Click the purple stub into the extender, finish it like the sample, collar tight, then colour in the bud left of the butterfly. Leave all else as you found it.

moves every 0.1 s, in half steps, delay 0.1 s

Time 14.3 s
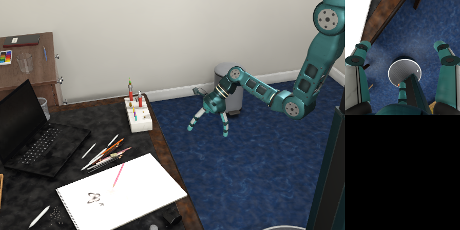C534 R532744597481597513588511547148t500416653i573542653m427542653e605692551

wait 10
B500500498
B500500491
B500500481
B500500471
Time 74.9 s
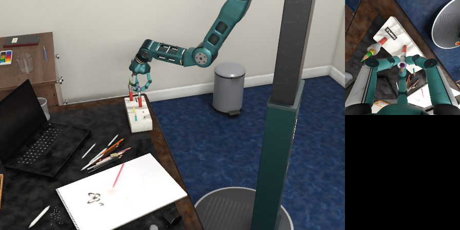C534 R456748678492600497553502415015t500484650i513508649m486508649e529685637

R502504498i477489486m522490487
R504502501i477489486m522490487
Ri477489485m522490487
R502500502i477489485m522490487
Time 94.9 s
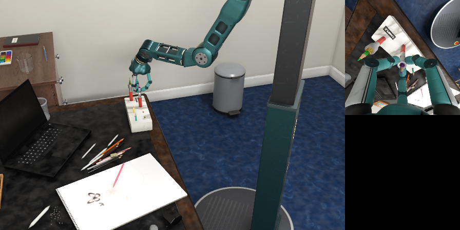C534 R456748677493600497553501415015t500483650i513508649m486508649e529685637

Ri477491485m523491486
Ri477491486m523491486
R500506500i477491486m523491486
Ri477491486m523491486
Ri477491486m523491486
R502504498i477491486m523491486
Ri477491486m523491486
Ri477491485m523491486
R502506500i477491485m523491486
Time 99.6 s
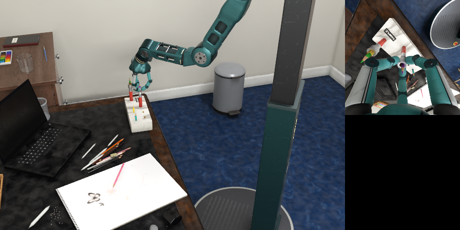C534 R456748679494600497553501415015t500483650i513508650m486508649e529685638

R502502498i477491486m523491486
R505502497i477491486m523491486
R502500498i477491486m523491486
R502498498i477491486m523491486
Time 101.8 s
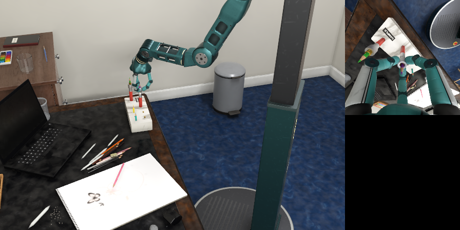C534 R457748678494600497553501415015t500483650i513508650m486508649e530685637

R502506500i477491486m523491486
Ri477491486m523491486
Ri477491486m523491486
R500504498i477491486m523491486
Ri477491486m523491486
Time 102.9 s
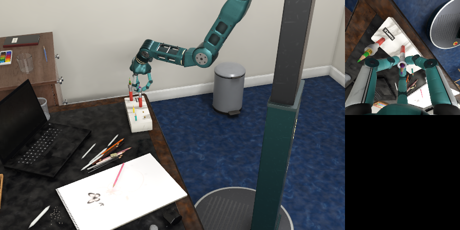C534 R457748678493600497553501415015t500483650i513508650m486508649e530685637

R497502495i477491486m523491486
R498500498i477491486m523491486
R498498500i477491486m523491486
Ri477491486m523491486
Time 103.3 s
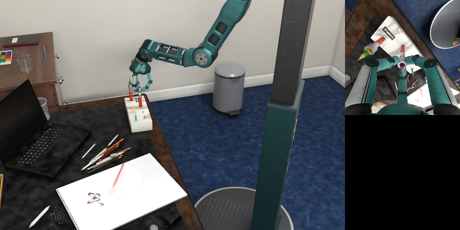C534 R457748677494600497553501415015t500483650i513508650m486508649e530685637

R498500500i477491486m523491486
Ri477491486m523491486
Ri477491486m523491486
Ri477491486m523491486
R500496500i477491486m523491486
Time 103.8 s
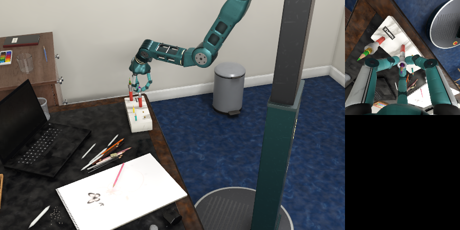C534 R456748677494600497553501415015t500483650i513508650m486508649e529685637

R500492500i477491486m523491486
R500492502i477491486m523491486
R499498504i477491486m523491486
R499502504i477491486m523491486
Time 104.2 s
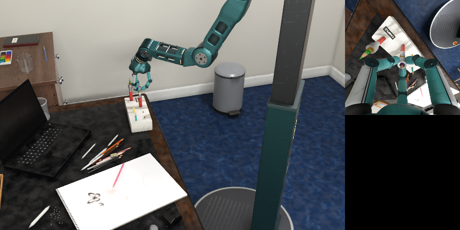C534 R456747677494600497553501415015t500483650i513508650m486508649e529685637

R500504502i477491486m523491486
R500504502i477491486m523491486
R500506500i477491486m523491486
R500506500i477491486m523491486
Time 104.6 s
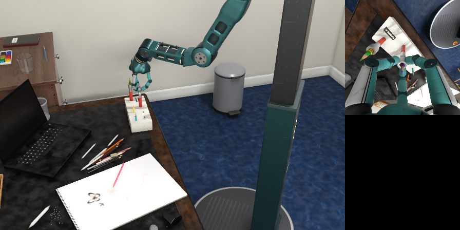C534 R456748678494600497553501415015t500483650i513508650m486508649e529685637

R500504500i477491486m523491486
Ri477491486m523491486
Ri477491486m523491486
Ri477491486m523491486
Ri477491486m523491486
R500506500i477491486m523491486
Ri477491486m523491486
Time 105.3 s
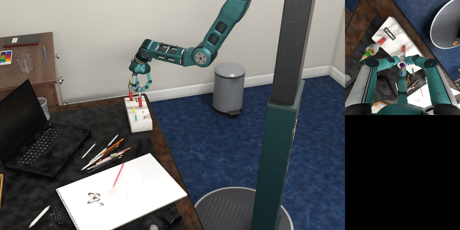C534 R456748678494600497553501415015t500483650i513508650m486508649e529685637

R502508500i477491486m523491486
Ri477491486m523491486
Ri477491486m523491486
Ri477491486m523491486
Ri477491486m523491486
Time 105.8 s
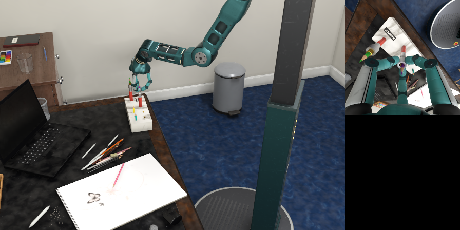C534 R456748678493600497553501415015t500483650i513508650m486508649e529685638

Ri477491486m523491486
R500506498i477491486m523491486
R500502498i477491486m523491486
R500498498i477491486m523491486
Ri477491486m523491486
R500502500i477491486m523491486
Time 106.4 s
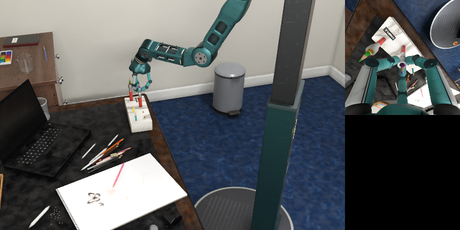C534 R456748678494600497553501415015t500483650i513508650m486508649e529685637

Ri477491486m523491486
R502504500i477491486m523491486
R500508500i477491486m523491486
R500510500i477491486m523491486
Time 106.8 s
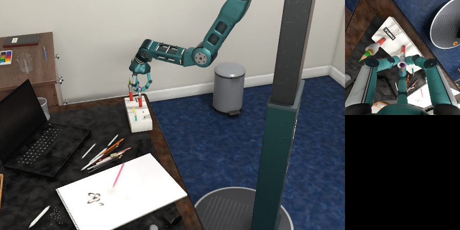C534 R456748678494600497553501415015t500483650i513508650m486508649e529685637

Ri477491486m523491486
Ri477491486m523491486
Ri477491486m523491486
Ri477491486m523491486
Ri477491486m523491486
Ri477491486m523491486
R502506500i477491486m523491486
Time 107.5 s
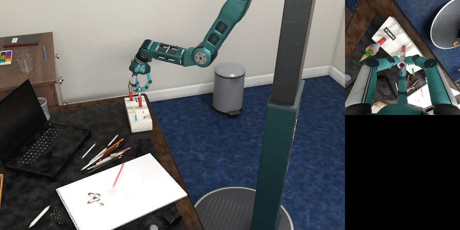C534 R456748678493600497553501415015t500483650i513507649m486508649e529685637

R502504498i477491486m523491486
Ri477491486m523491486
R498502498i477491486m523491486
R498500500i477491486m523491486
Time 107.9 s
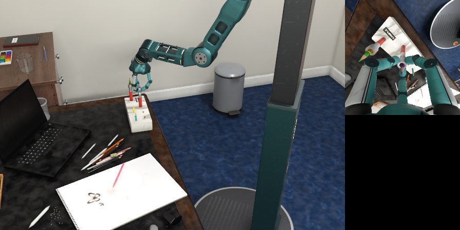C534 R456748678494600497553501415015t500483650i513507649m486508649e529685637

Ri477491486m523491486
R497498504i477491486m523491486
Ri477491486m523491486
R500502502i477491486m523491486
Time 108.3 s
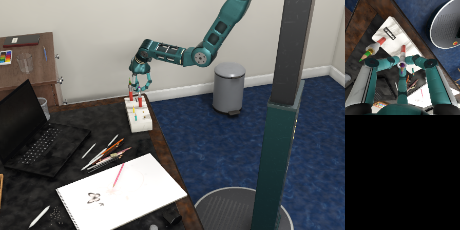C534 R456748678494600497553501415015t500483650i513508650m486508649e529685638

R500504502i477491486m523491486
R502506500i477491486m523491486
Ri477491486m523491486
R500502498i477491486m523491486
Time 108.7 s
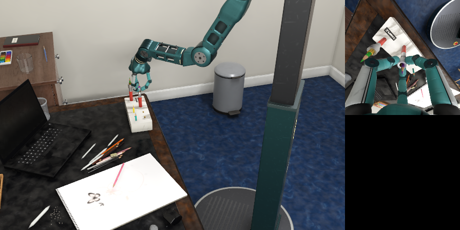C534 R456748678494600497553501415015t500483650i513508649m486508649e528685638

R504500501i477491486m523491486
R504502501i477491486m523491486
R502500500i477491486m523491486
R503498496i477491486m523491486
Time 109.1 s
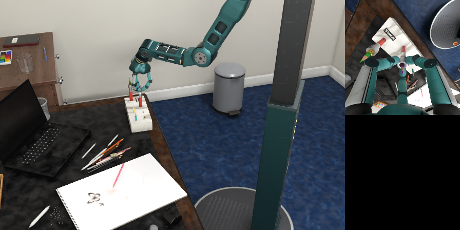C534 R456748678494600497553501415015t500483650i513508650m486508649e529685638

R501500496i477491486m523491486
R498504498i477491486m523491486
Ri477491486m523491486
R500504500i477491486m523491486
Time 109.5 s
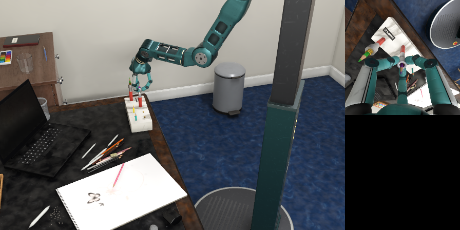C534 R456748678494600497553501415015t500483650i513508650m486508649e529685637

R502506500i477491486m523491486
Ri477491486m523491486
R502504502i477491486m523491486
R500502498i477491486m523491486
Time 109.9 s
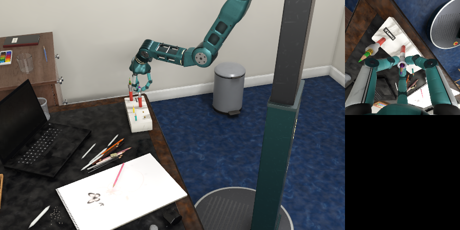C534 R456748678493600497553501415015t500483650i513508650m486508649e529685637

R501502496i477491486m523491486
R501500496i477491486m523491486
R498498498i477491486m523491486
R496500499i477491486m523491486
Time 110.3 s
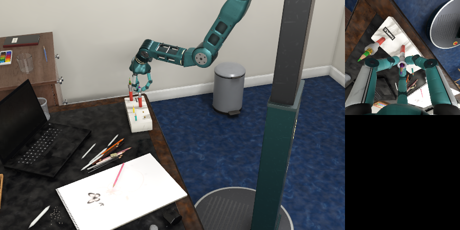C534 R457748678494600497553501415015t500483650i513508650m486508649e529685637

R496502501i477491486m523491486
R498504500i477491486m523491486
R500504500i477491486m523491486
Ri477491486m523491486
R502506500i477491486m523491486
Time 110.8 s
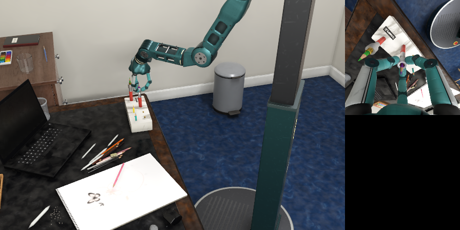C534 R456748677494600497553501415015t500483650i513508650m486508649e529685637

Ri477491486m523491486
R500508500i477491486m523491486
Ri477491486m523491486
R502506498i477491486m523491486
Ri477491486m523491486
Ri477491486m523491486
R500504500500500500500i477491486m523491486
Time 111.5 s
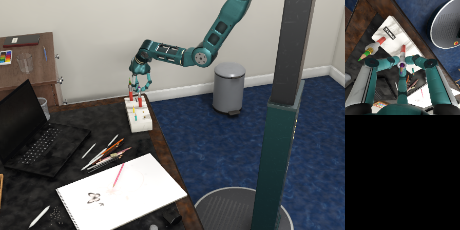C534 R456748677493600497553501415015t500483650i513508650m486508649e529685637

Ri477491486m523491486
Ri477491486m523491486
R497506504i477491486m523491486
R499504506i477491486m523491486
R501502504i477491486m523491486
R502502502i477491486m523491486
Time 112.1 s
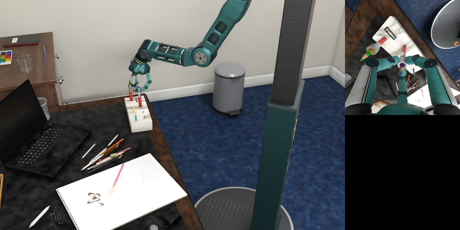C534 R456748678493600497553501415015t500483650i513508650m486508649e529685638

R502500502i477491486m523491486
R504498503i477491486m523491486
R504500503i477491486m523491486
R502498502i477491486m523491486
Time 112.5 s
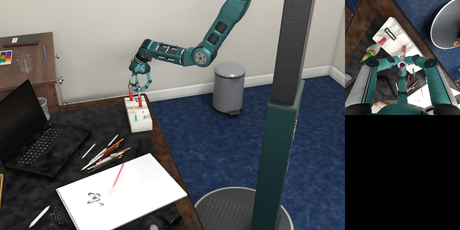C534 R456748678493600497553501415015t500483650i513508650m486508649e529685638

R502498500i477491486m523491486
R502500498i477491486m523491486
R502502498i477491486m523491486
R500504500i477491486m523491486
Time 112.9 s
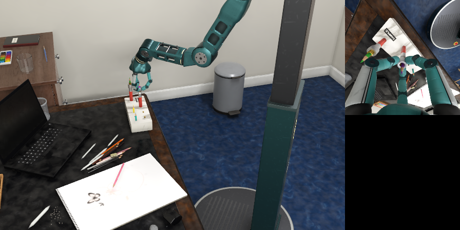C534 R456748679493600497553501415015t500483650i513508650m486508649e529685638

R500504500i477491486m523491486
R500506500i477491486m523491486
Ri477491486m523491486
Ri477491486m523491486
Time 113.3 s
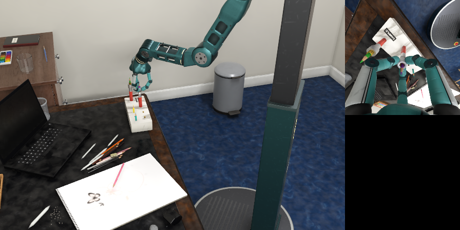C534 R456748679493600497553501415015t500483650i513508650m486508649e529685638

R503504496i477491486m523491486
R505502497i477491486m523491486
Ri477491486m523491486
R501500496i477491486m523491486
Ri477491486m523491486
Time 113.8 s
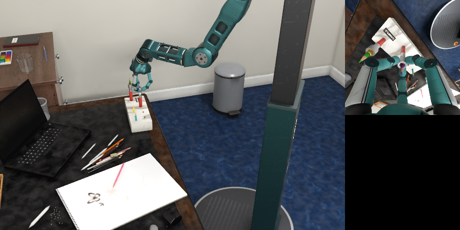C534 R457748678493600497553501415015t500483650i513508650m486508649e530685637

R500500498i477491486m523491486
R500496500i477491486m523491486
R498498498i477491486m523491486
R498502500i477491486m523491486
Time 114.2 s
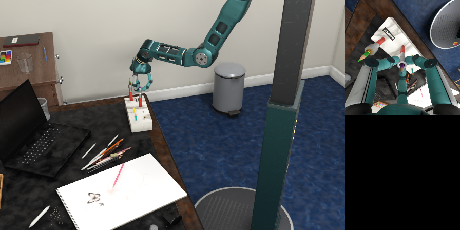C534 R457748678493600497553501415015t500483650i513508650m486508649e530685637

R498504500i477491486m523491486
R500506500i477491486m523491486
Ri477491486m523491486
Ri477491486m523491486
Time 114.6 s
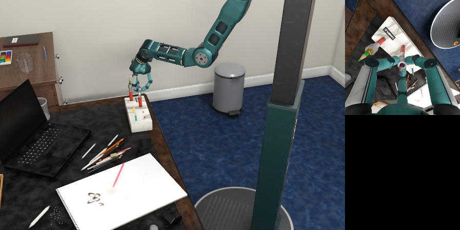C534 R457748678493600497553501415015t500483650i513508650m486508649e530685637

R500502498i477491486m523491486
R499500496i477491486m523491486
Ri477491486m523491486
R498500500i477491486m523491486
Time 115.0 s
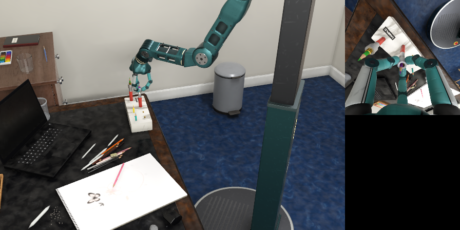C534 R456748677493600497553501415015t500483650i513508650m486508649e530685637

R496500501i477491486m523491486
Ri477491486m523491486
R500502500i477491486m523491486
R502504498i477491486m523491486
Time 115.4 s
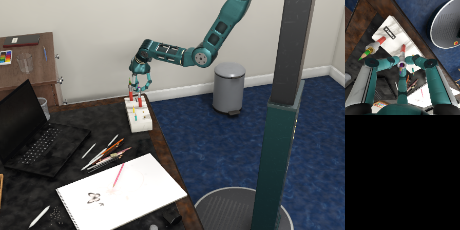C534 R456748677493600497553501415015t500483650i513508650m486508649e529685637

Ri477491486m523491486
R500504500i477491486m523491486
Ri477491486m523491486
R498502500i477491486m523491486
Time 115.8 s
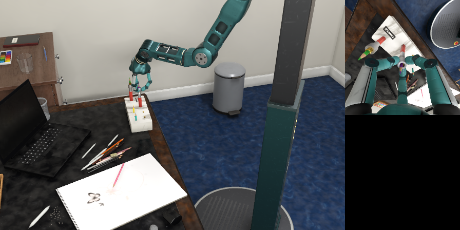C534 R456748677493600497553501415015t500483650i513508650m486508649e529685637

R498500500i477491486m523491486
Ri477491486m523491486
R496498501i477491486m523491486
R495500503i477491486m523491486
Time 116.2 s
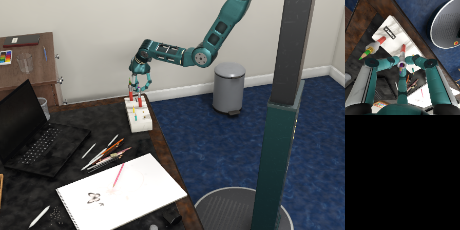C534 R456748677493600497553501415015t500483650i513508650m486508649e529685637

R500502502i477491486m523491486
Ri477491486m523491486
R500504500i477491486m523491486
R500504500i477491486m523491486
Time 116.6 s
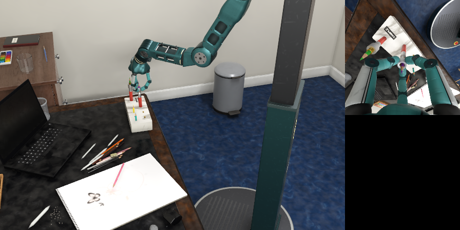C534 R456748678493600497553501415015t500483650i513508650m486508649e529685637

Ri477491486m523491486
R500504498i477491486m523491486
R500502500i477491486m523491486
R499500504i477491486m523491486
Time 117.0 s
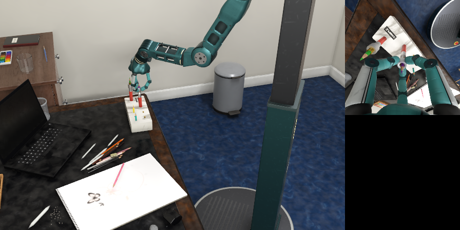C534 R455748678493600497553501415015t500483650i513508650m486508649e529685637

Ri477491486m523491486
R500498502i477491486m523491486
R500498502i477491486m523491486
R498502502i477491486m523491486
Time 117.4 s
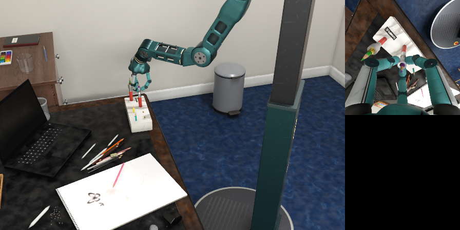C534 R455748678493600497553501415015t500483650i513508650m486508649e529685638

R498504502i477491486m523491486
R500504500i477491486m523491486
R502506498i477491486m523491486
Ri477491486m523491486
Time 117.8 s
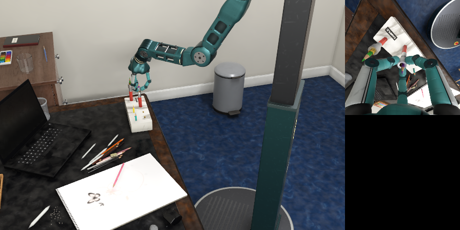C534 R455748678493600497553501415015t500483650i513508650m486508649e528684638

R502502498i477491486m523491486
R504500501i477491486m523491486
R504502503i477491486m523491486
R502500502i477491486m523491486
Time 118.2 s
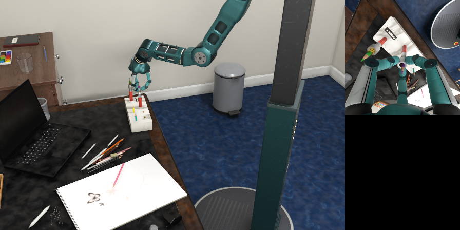C534 R456748678493600497553501415015t500483650i513508650m486508649e529685638

Ri477491486m523491486
Ri477491486m523491486
R500502502i477491486m523491486
R500504502i477491486m523491486
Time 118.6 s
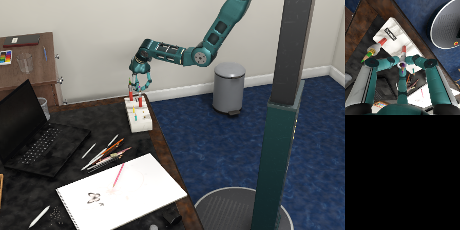C534 R456748679493600497553501415015t500483650i513508650m486508649e529685638

Ri477491486m523491486
R502504498i477491486m523491486
R500504498i477491486m523491486
R502502500i477491486m523491486
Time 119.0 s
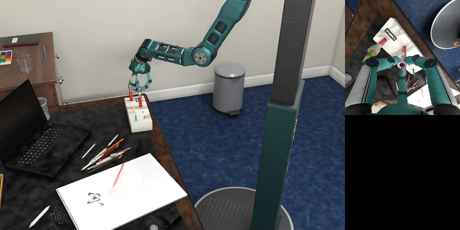C534 R456748679493600497553501415015t500483650i513508650m486508649e529685638

R504500501i477491486m523491486
R504500499i477491486m523491486
R503498496i477491486m523491486
R502500498i477491486m523491486
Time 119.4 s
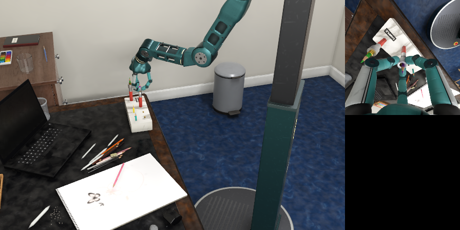C534 R456748679493600497553501415015t500483650i513508650m486508649e529685638

R500502500i477491486m523491486
R500504500i477491486m523491486
R500504500i477491486m523491486
R500506500i477491486m523491486
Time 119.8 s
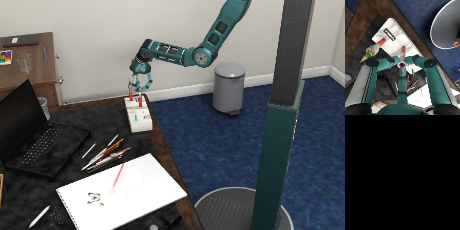C534 R457748679493600497553501415015t500483650i513508650m486508649e530685637

Ri477491486m523491486
R502508500i477492486m523491486
Ri477492486m523490486
R502506500i477492486m523491486
Ri477492487m523490486
Ri477492487m523490486
R500504498500500500500i477492487m523490486
Ri477492486m523490486
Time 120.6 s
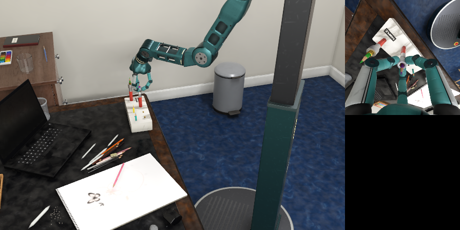C534 R456748679493600497553501415015t500483650i513508650m486508649e529685638

R502506500i477491486m523491486
R502506500i477491486m523491486
R502504498i477491486m523491486
R505502497i477491486m523490486
Ri477491486m523490486
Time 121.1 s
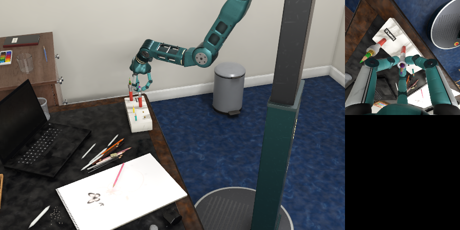C534 R457748679493600497553502415015t500483650i513508650m486508649e530685637

R500500498i477491486m523490486
R499498496i477491486m523491486
R498500498i477491486m523490486
R498498500i477491486m523490486
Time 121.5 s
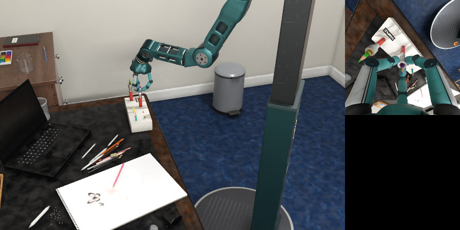C534 R457748678493600497553501415015t500483650i513508650m486508649e530685637

R498496498i477491486m523490486
R498500498i477491486m523490486
R500504500i477491486m523490486
R500504500i477491486m523490486
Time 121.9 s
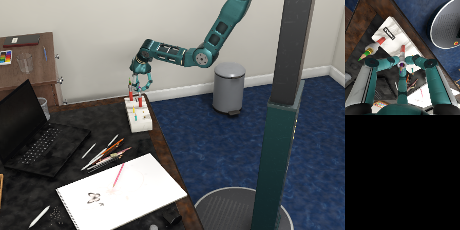C534 R457748678493600497553501415015t500483650i513508650m486508649e530685637

R500506500i477491486m523490486
Ri477491486m523490486
R502504500i477492486m523490486
R502502498i477492486m523490486
